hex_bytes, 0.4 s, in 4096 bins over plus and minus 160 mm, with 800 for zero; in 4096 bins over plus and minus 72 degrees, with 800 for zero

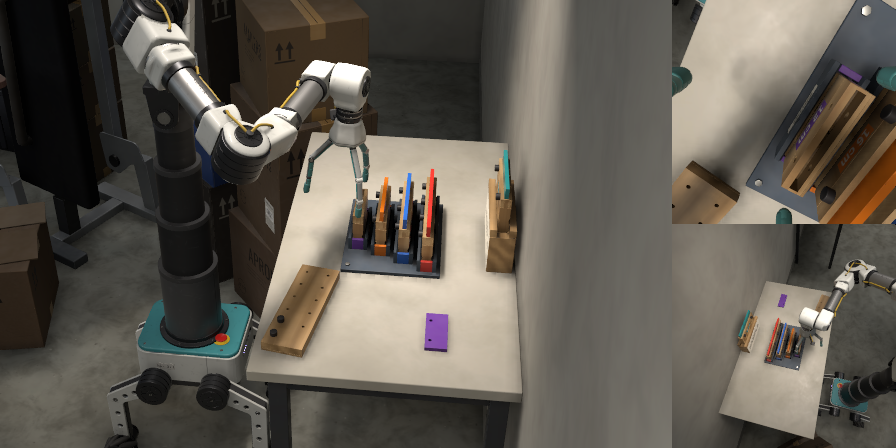R 18 1259 1946, -6 100 1, 99 6 -13, 162, tips 0 -87 200, 76 44 199, -76 44 199. Base. Camera 1381, 0 57 82, 100 0 0

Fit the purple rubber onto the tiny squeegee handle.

7F97DF7B2800800800121800800800800800800800800800800800800
